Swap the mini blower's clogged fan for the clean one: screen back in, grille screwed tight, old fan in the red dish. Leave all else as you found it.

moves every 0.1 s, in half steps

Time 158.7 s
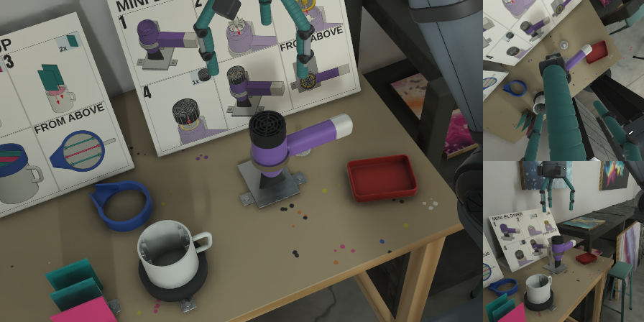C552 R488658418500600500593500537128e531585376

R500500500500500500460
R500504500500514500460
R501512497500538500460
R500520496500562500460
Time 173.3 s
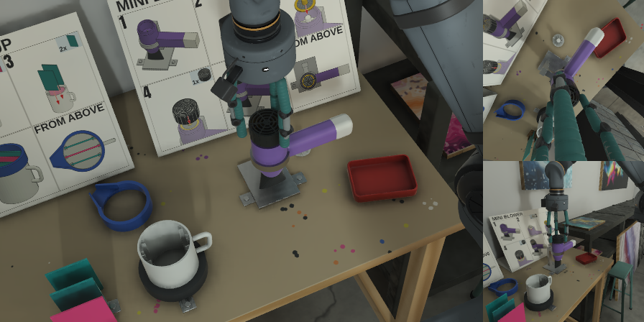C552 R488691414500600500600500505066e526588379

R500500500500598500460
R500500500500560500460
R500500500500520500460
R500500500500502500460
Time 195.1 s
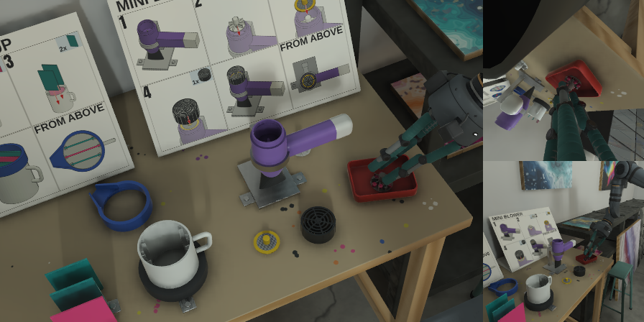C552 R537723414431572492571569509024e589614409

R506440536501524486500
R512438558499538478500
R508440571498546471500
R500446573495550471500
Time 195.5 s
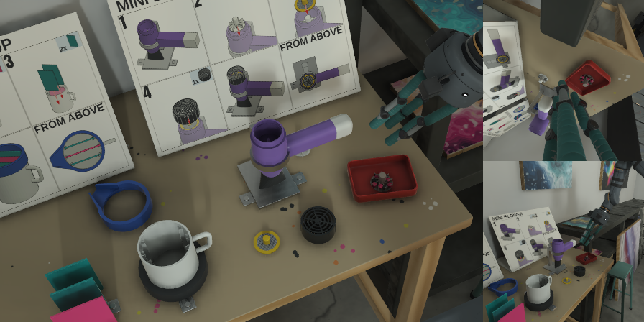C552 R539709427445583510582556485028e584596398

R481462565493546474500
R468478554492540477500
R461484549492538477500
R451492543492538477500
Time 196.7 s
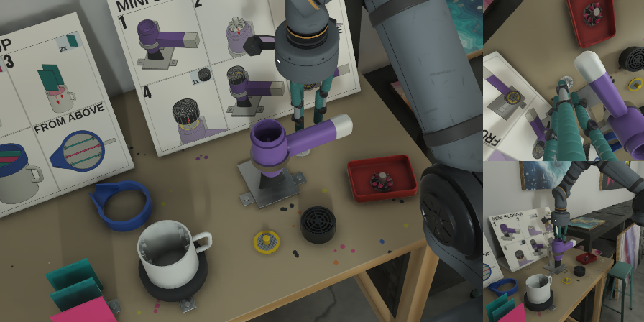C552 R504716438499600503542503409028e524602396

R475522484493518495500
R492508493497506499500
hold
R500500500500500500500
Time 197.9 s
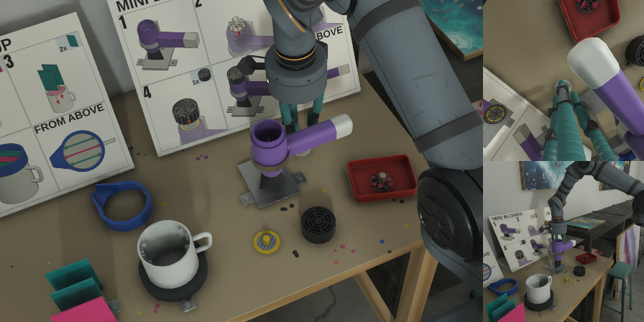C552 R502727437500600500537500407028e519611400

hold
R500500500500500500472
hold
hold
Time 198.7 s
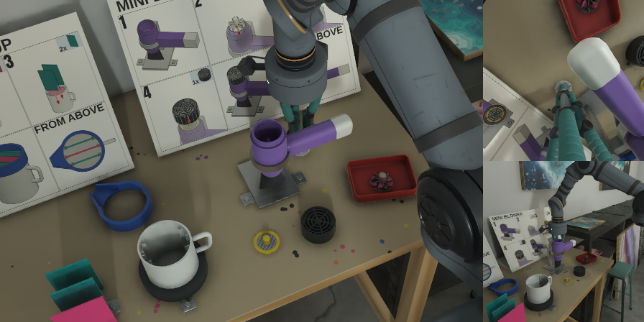C552 R502727437500600500537500407010e519611400

hold
R500474500500498500500
R499448498500492500500
R499426494500478500500
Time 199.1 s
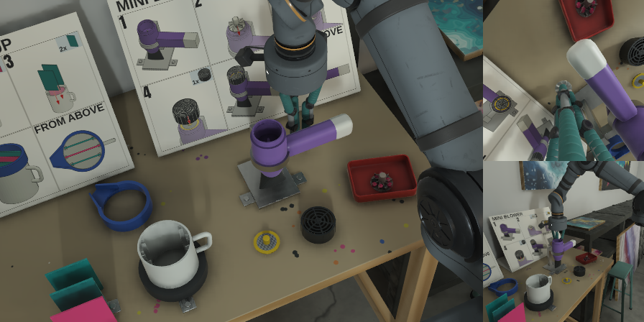C552 R501719437500600501542501409010e520607398

R497412490500466500500
R494406490497460499500
R494404490497458499500
R494406490497458499500
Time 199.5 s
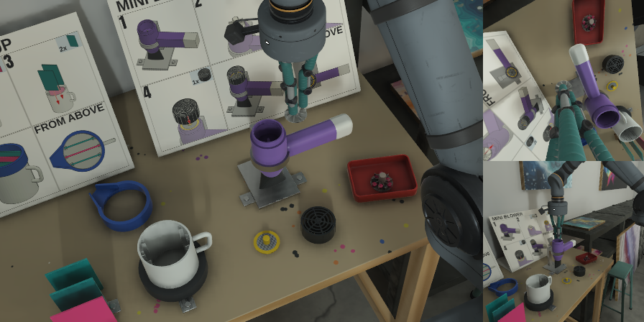C552 R500698434500600501567501426010e524595390

R493406488497458499500
R486414476497456499500
R476426461499452498500
R464454440499452498500
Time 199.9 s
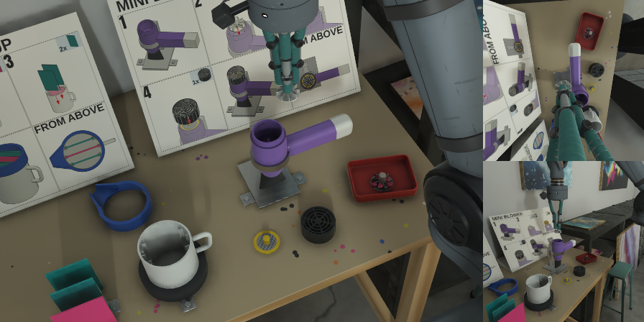C552 R496681428500600501588501453010e526588381

R456486426497456499500
R459510434497464499500
R469522449498474501500
R484524472498486501500
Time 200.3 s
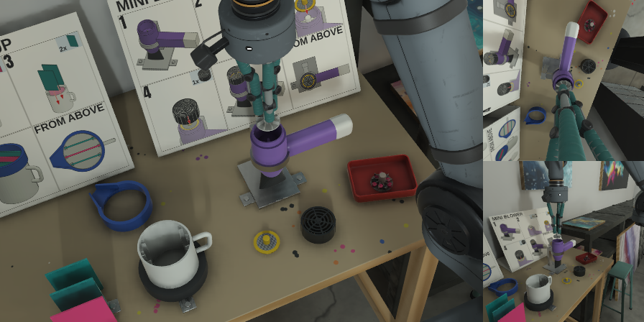C552 R488683414500600500597500476010e523585373

R496520493500496500500
R500512500
hold
hold
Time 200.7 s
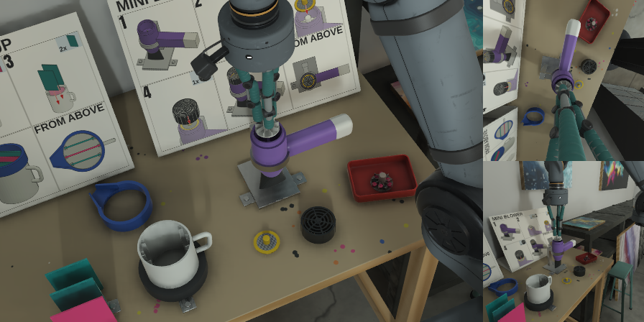C552 R488685414500600500597500477010e522585373

R500500500
R500502500
R500512500
R500520500
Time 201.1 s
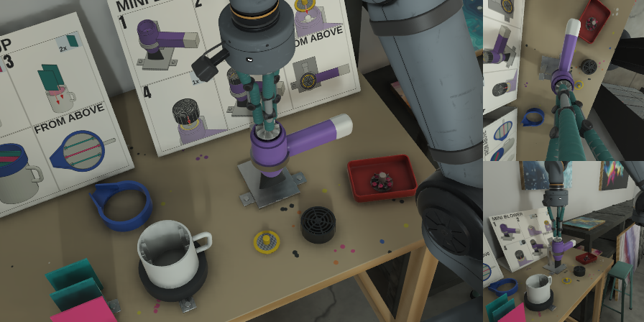C552 R488687414500600500597500477010e522585374

R500520500
R500518500
R500516500
R500514500
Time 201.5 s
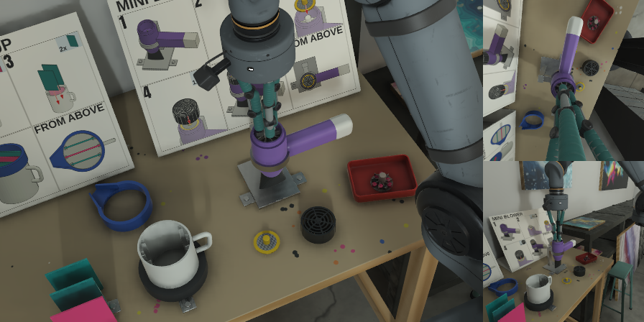C552 R488691414500600500597500477010e520587375

R500514500
R500512500
R500508500
hold
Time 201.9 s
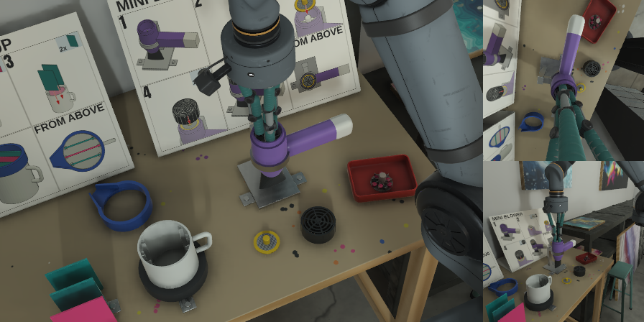C552 R488693414500600500597500477010e520587376

hold
hold
R500500500500500500510
R500500500500500500504
hold
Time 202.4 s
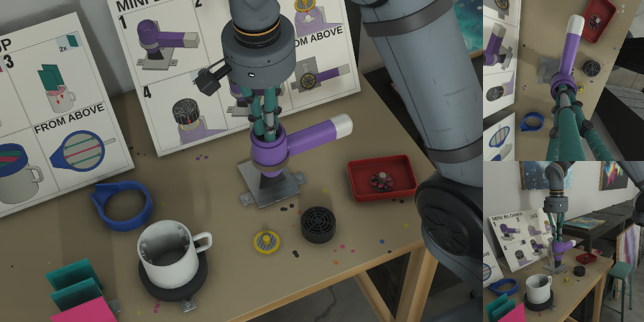C552 R488693414500600500597500476014e520587376

hold
hold
R500498500
R500496500500500500493
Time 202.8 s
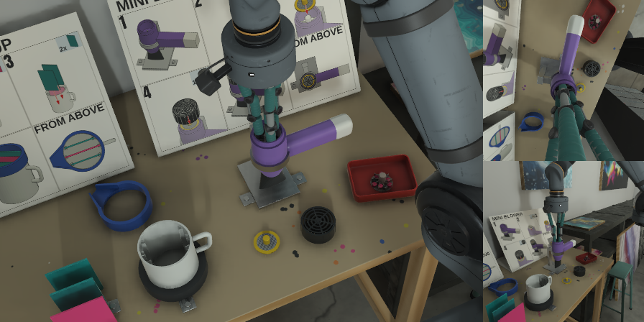C552 R488693414500600500597500477014e520587376

hold
hold
hold
R500502500
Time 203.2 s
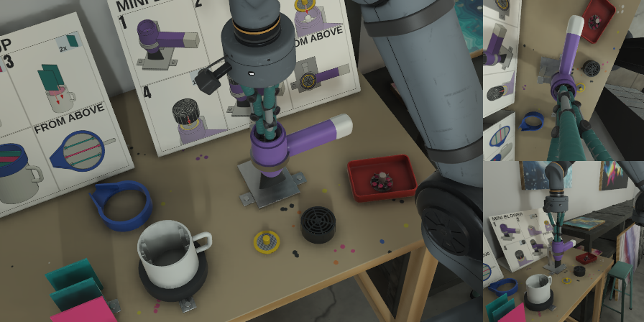C552 R488693414500600500597500477004e520587376

R500508500
R500512500
R498510501
hold
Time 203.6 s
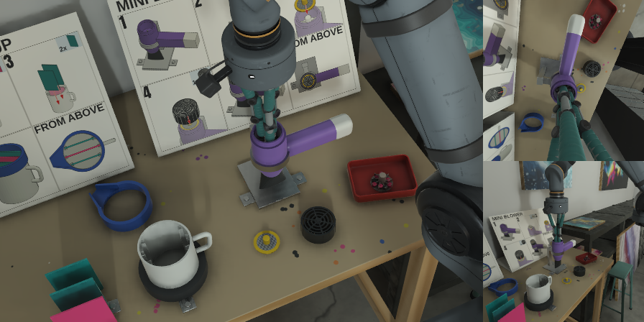C552 R488694414500600500597500476003e519588376

hold
R500478496500496500500
R497456483500492500523
R492464449500476500500
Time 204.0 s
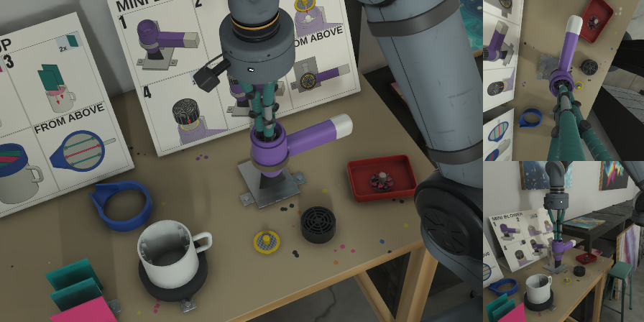C552 R488689413500600500598500479004e521585373

R488488413498456501500
R485516403500444500500
R489540415499440498500
R493570442497442499500
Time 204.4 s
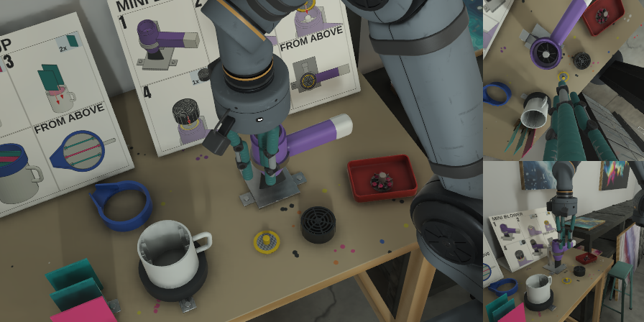C552 R485694392500600501597500524026e520581363

R497594470497446499500
R497602483498450501500
R497598486498452501500
R499580487500460500500
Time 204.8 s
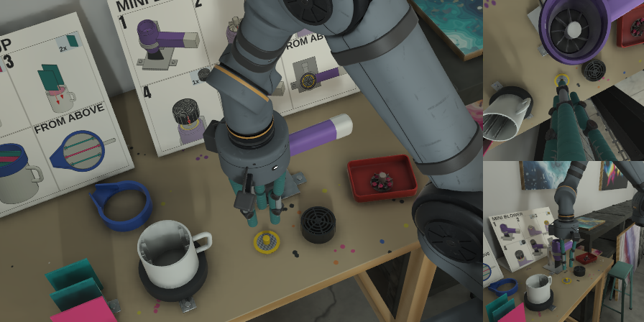C552 R485716387501600500581499559026e509590370

R500556491501472502500
R500528496499486503500
hold
hold
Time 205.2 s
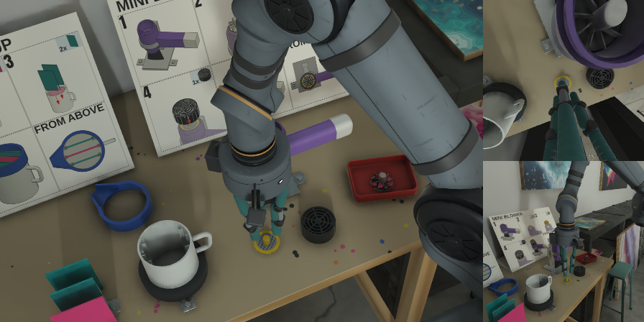C552 R484721386500600500575500566026e505594372

R500500500
R500504500
R501522502
R501538502
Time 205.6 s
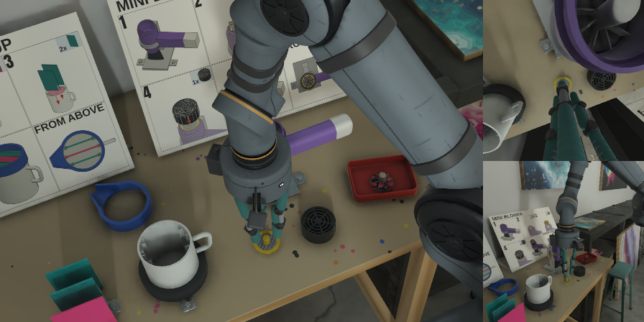C552 R485724386500600500575500566026e504595373

R499540503
R500534500
R500520500
hold
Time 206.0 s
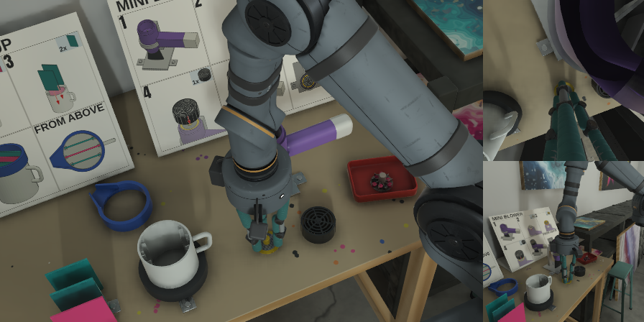C552 R484730387500600500575500566026e500601376

hold
R502498499502500499474
hold
hold
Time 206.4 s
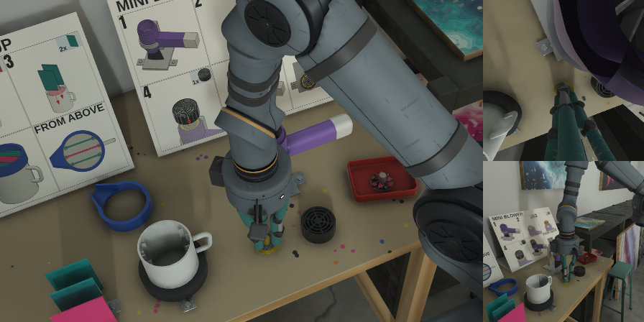C552 R485730387500600500575499566015e500600376

hold
hold
hold
hold
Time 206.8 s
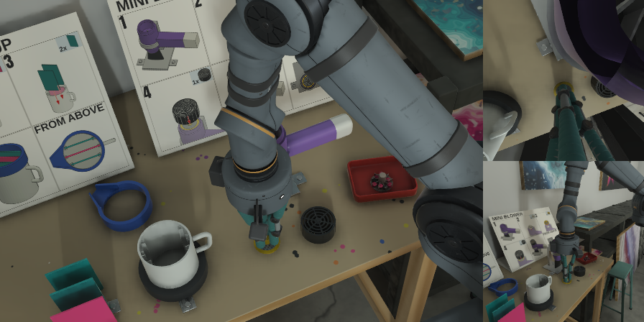C552 R485730387500600500575499566011e500600376

hold
R499476503500496500500
R499450503500492500500
R501426506498482501500
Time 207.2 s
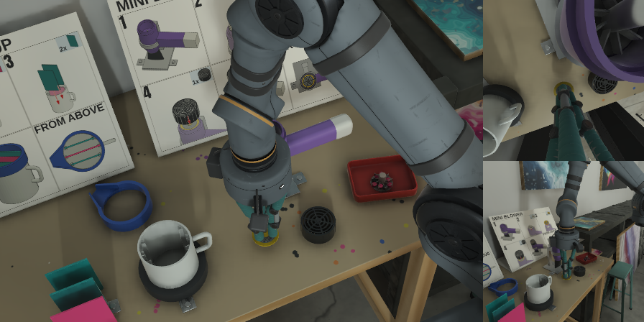C552 R485723387500600501572500570010e503596374

R502414512498470501500
R503408517499464498500
R503406517499462498500
R501406518499462498500
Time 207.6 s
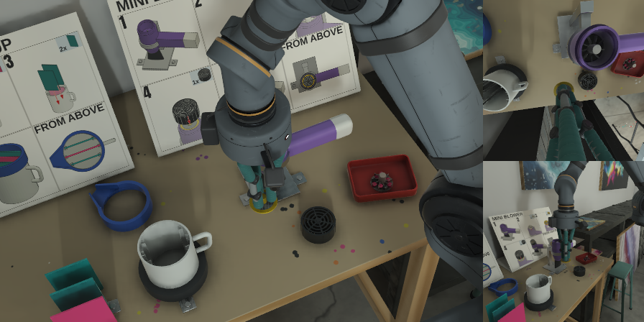C552 R485702390499600500550500587010e516585368

R503408521499460498500
R505416538499456498500
R506430556500454500500
R510452575500456500500
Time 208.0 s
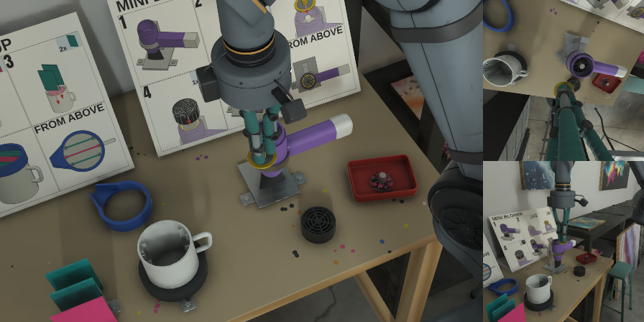C552 R486685400499600501518500598010e525581366

R512474583499458498500
R509490573499468498500
R507500553500480500500
R504500528503490501500
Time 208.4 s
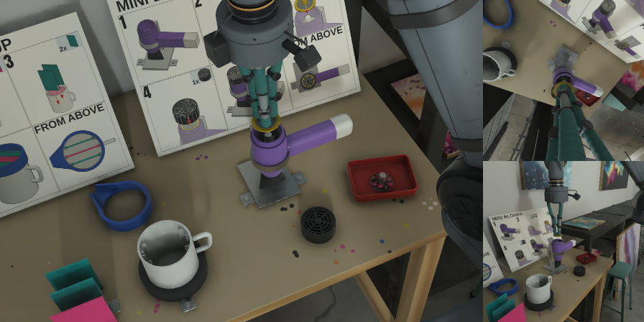C552 R488683413501600499498501600010e526585375

R502500508503496501500
hold
R500500500
R498502501
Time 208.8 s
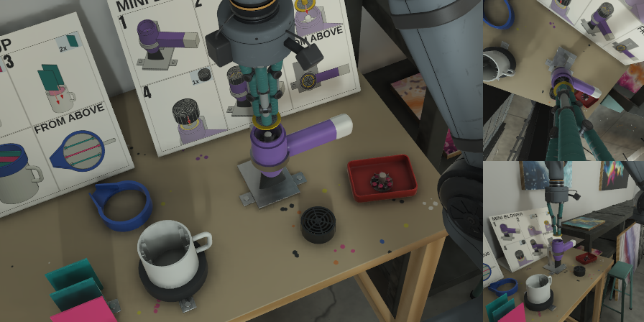C552 R488683414500600500497500600010e526585375

R498516501503500505500
R500532500508500510500
R500532500507500508500
R500524500503500505500
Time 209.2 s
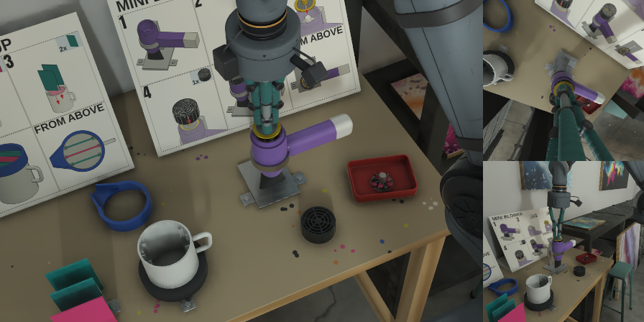C552 R488688414495600504497496600010e527585375

R502514499
R503508498
R502506499495500496500
R498510501491500489500
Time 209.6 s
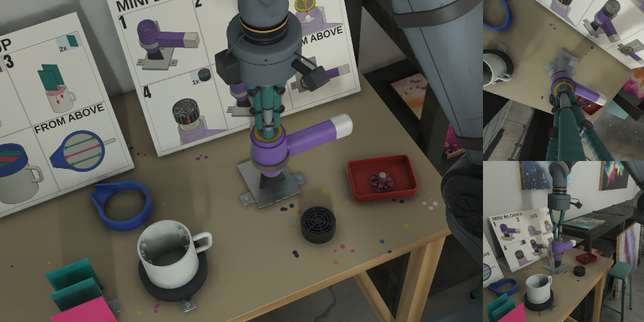C552 R489690414497600502497498600010e527585376

R497510502
hold
R498502501501500502500
hold
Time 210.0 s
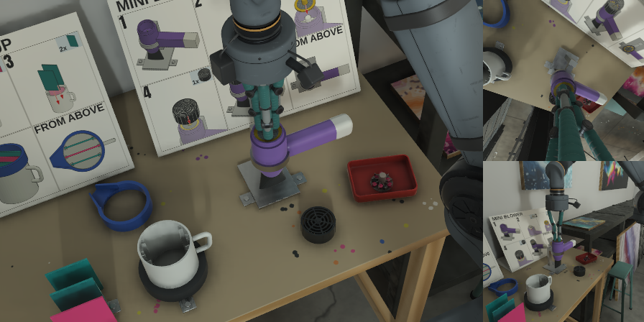C552 R488691414500600500497500600010e524587378

hold
R498502501500500500510
hold
hold
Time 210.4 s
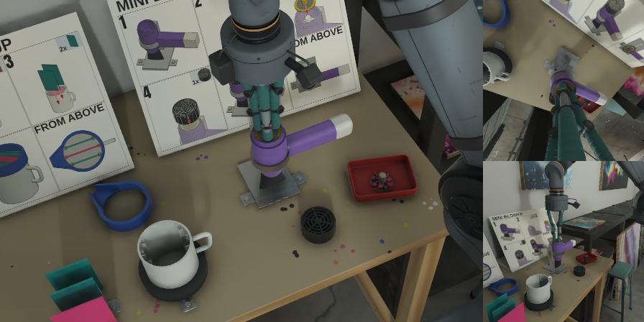C552 R488691414500600500497500600018e524587378

hold
R501498497
R501480490500494500500
R502464474500486500540
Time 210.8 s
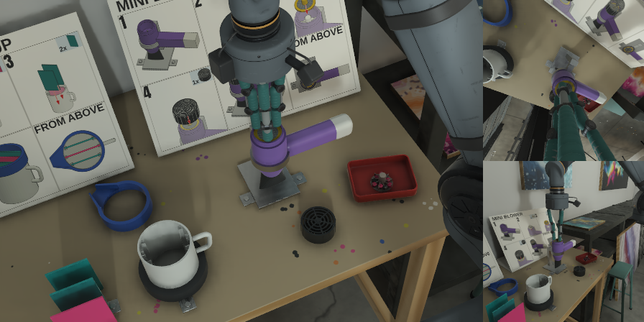C552 R488688412500600500493500600021e525586377

R507476443500470500540
R513500420500454500540
R524532427499446498540
R535560448497442499540
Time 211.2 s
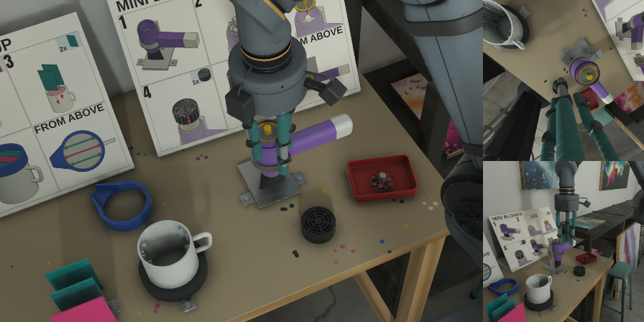C552 R492691397500600501459499591045e529581368

R543578469497444499533
R546582484498448501500
R545584486498452501500
R543578487500454500500
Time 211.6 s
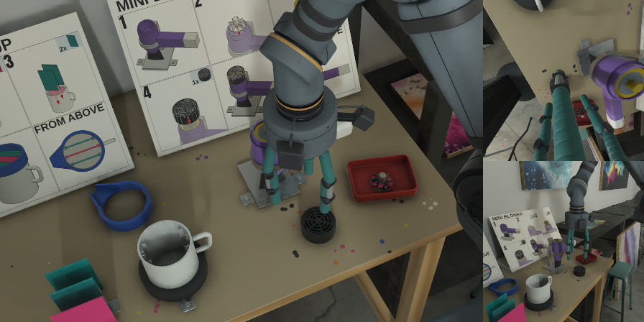C552 R502710393500600500427500568073e527585374

R534562490500462500500
R524544494500474500500
R514522497500488500500
R503506498
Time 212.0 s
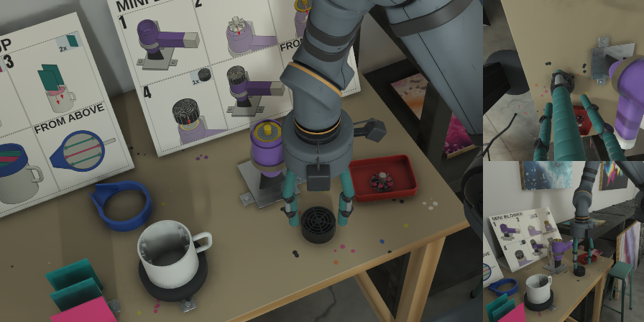C552 R507718392500600500416500555074e524590378

hold
hold
R500518500
R501536502
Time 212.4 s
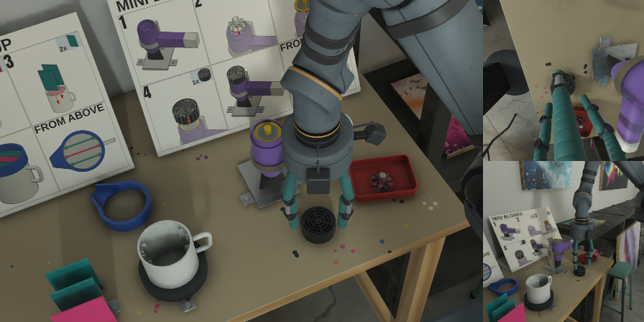C552 R507721392500600500416500555073e523591379

R501540502
R500536500
R500532500
R500528500
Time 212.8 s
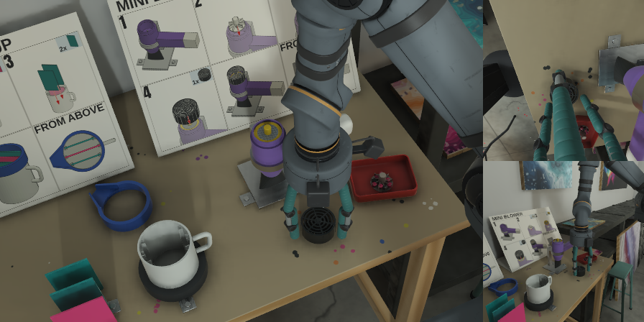C552 R507728392500600500416500555073e518597383

R500516500
hold
hold
R500500500500498500460
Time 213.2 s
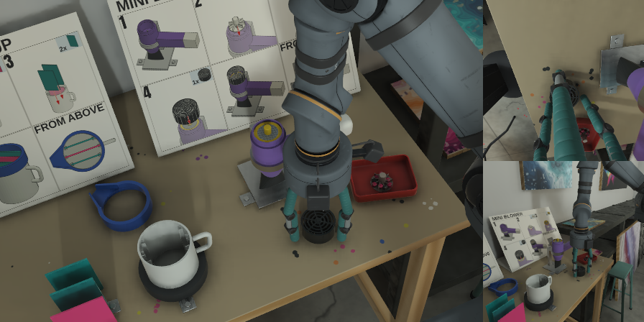C552 R507730392500600500416500555073e517599384

R500500500500498500460
R500500500500500500460
R500500500500500500460
R500500500500500500460
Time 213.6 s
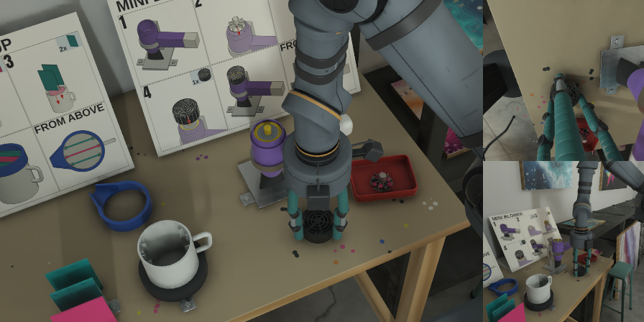C552 R506730392500600500416500554057e517599384

R500500500498500501490
R500500500498500501490
R502500499500500500490
hold
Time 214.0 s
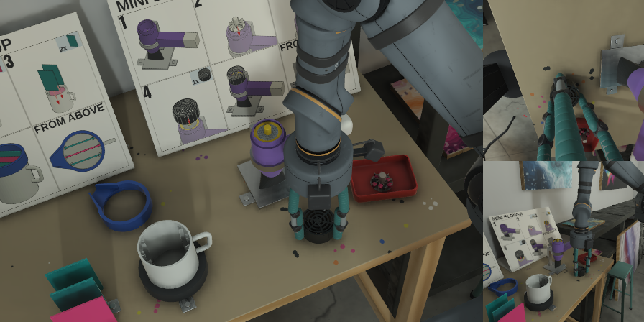C552 R507730392500600500416500554057e517599384

hold
hold
hold
hold
R498474501500498500500
